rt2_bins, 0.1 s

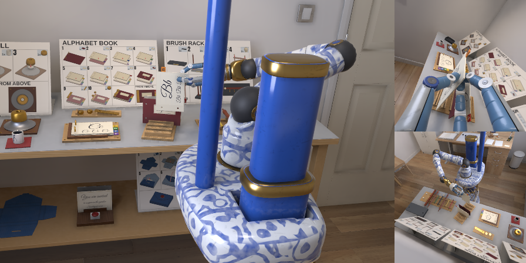R 453 117 1027, 27 94 -22, 96 -28 0, 0, tips 0 -9 146, 5 3 145, -5 3 146. Base. Camera -970 426 1476, 88 -24 -41, -23 -97 6

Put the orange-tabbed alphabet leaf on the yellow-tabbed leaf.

0 132 138 128 124 145 124 207 128 128 128 128 128 128 128 128 128 128 128 128
